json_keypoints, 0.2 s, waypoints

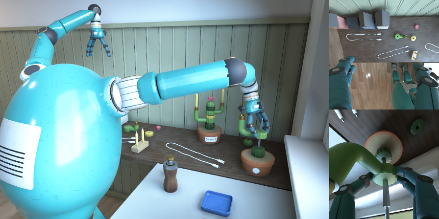R 457 -612 920, -17 -33 -93, 87 -49 1, 44, tips 0 -30 145, 12 31 147, -12 31 147. L 520 305 1226, 0 0 -100, 0 -100 0, 126, tips 0 75 145, 12 -74 147, -12 -74 147. Base. Camera -561 -662 1319, 85 43 -30, 44 -90 -1
{"right": {"points": [476.7, -572.9, 1031.3, 428.9, -596.4, 919.2, 484.3, -627.5, 920.1], "thumb": [0.0, -29.8, 145.0], "index": [11.5, 30.7, 146.5], "middle": [-11.5, 31.0, 146.6]}, "left": {"points": [520.0, 305.4, 1345.9, 520.2, 232.3, 1225.9, 520.3, 378.4, 1225.8], "thumb": [0.0, 75.1, 145.4], "index": [11.5, -74.1, 146.5], "middle": [-11.5, -74.1, 146.5]}, "base": [0.0, 0.0, 0.000]}

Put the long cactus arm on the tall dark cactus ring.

{"right": {"points": [475.2, -571.2, 986.7, 433.9, -599.4, 874.8, 477.2, -622.8, 875.6], "thumb": [0.0, -1.7, 134.5], "index": [11.5, 7.9, 139.9], "middle": [-11.5, 7.3, 139.9]}, "left": {"points": [519.9, 305.4, 1346.3, 519.9, 232.3, 1226.3, 519.9, 378.4, 1226.3]}, "base": [0.7, 0.1, 0.000]}
